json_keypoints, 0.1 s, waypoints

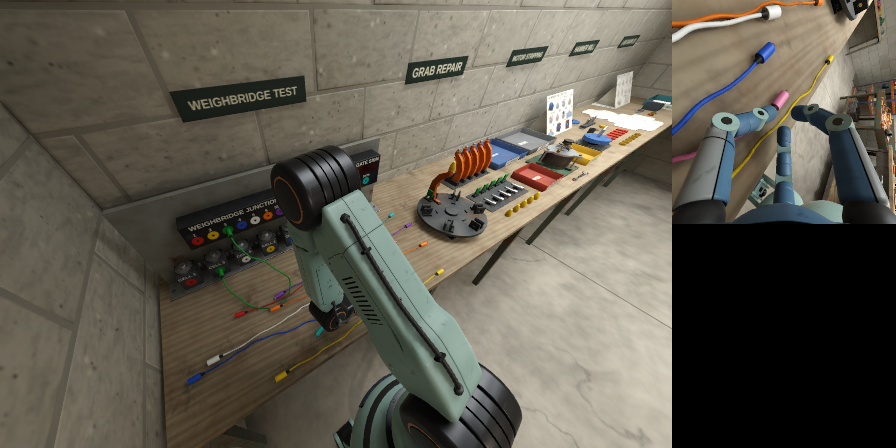R 271 -155 888, 2 -82 -58, -86 -31 40, 21, tips 0 -19 147, 16 9 147, -16 9 147. Base. Camera 40 167 1567, 62 -38 -69, -52 -85 0
{"arm": {"points": [268.5, -56.9, 957.6, 288.8, -148.6, 880.1, 253.6, -161.0, 896.4], "thumb": [0.0, -18.5, 146.5], "index": [15.7, 9.3, 146.8], "middle": [-15.9, 9.1, 146.5]}, "base": [0.0, 0.0, 0.000]}

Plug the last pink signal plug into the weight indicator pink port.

{"arm": {"points": [267.4, -57.4, 957.3, 287.6, -149.1, 879.9, 252.5, -161.5, 896.0], "thumb": [0.0, -17.7, 146.7], "index": [15.0, 8.8, 146.6], "middle": [-15.3, 8.9, 146.7]}, "base": [-0.3, 0.2, 0.000]}
